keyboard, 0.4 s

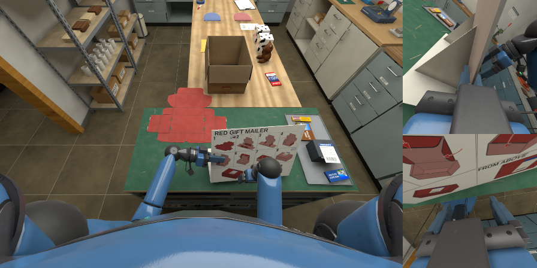R 229 732 200, 0 100 9, 100 0 0, 90. L 94 672 286, 97 23 -1, 10 -48 -87, 7. Base. Head 0 58. Camera 849, 0 85 53, 100 0 0

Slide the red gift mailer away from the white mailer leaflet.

R> a5 f1 w5 L> a60 w24 q8 x7
